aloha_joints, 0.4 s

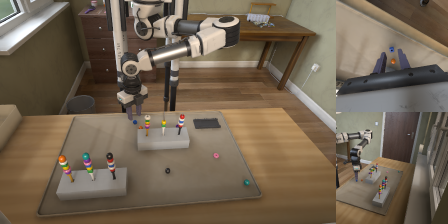R joints -54 99 101 139 -87 -76 -123, 546 -74 831, 0 0 -100, -62 79 0, 32. Torso joints 614. Base. Camera 1180 -34 1366, -76 12 -63, 11 99 5
[-0.946, 1.734, 1.768, 2.431, -1.525, -1.321, -2.139, 0.29, 0.614, 0.000, 0.000, 0.000]

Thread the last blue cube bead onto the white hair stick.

[-0.931, 1.691, 1.848, 2.414, -1.439, -1.299, -2.148, 0.29, 0.614, 0.000, 0.000, 0.000]
